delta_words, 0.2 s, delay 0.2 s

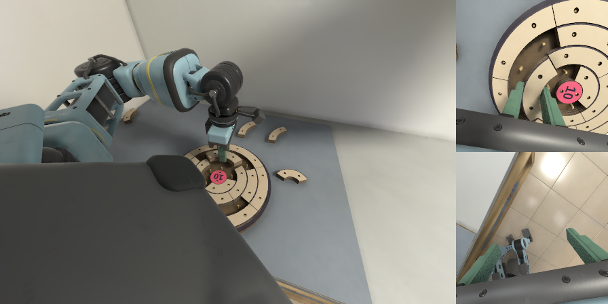R 376 229 -202, 0 100 0, 47 0 -88, 110. L -10 339 311, 0 100 0, -26 0 -97, 28. Base. Head 52 47. Camera 410, 0 73 68, 100 0 0

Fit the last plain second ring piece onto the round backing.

R right 0 L down 2 near 2 tipaway 0 close 3 B500500500
